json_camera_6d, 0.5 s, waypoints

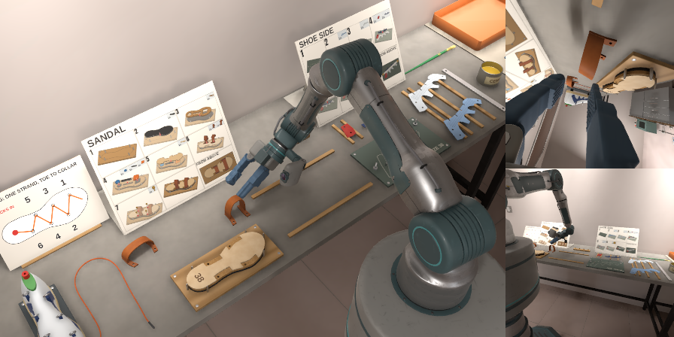R -33 67 1618, -64 76 9, 62 59 -52, 42. Base. Camera 1354, 0 -66 -75
{"arm": {"position": [-0.033, 0.067, 1.618], "rotation": [0.453, 0.280, 0.846, 0.617, 0.587, -0.524], "gripper": 0.042}, "base": [0.000, 0.000, 0.000]}

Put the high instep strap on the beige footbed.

{"arm": {"position": [-0.048, 0.100, 1.633], "rotation": [0.457, 0.283, 0.843, 0.604, 0.598, -0.528], "gripper": 0.042}, "base": [0.000, 0.000, 0.000]}
